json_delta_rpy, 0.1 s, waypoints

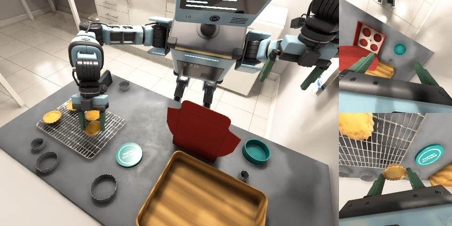R 670 -336 97, 50 11 -86, -24 97 -1, 60. L 499 253 329, 0 0 -100, 0 100 0, 110. Base. Camera 982 3 628, -65 -12 -75, -24 97 6

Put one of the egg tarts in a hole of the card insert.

{"right": {"position": {"x": -42.5, "y": 76.8, "z": 2.5}, "rotation": {"roll": -0.7, "pitch": 0.1, "yaw": 4.0}, "grip": 0.50}, "left": {"position": {"x": 0.1, "y": -0.3, "z": -0.2}}, "base": {"forward": 0.2, "left": 0.4, "turn_left": 0.0}}
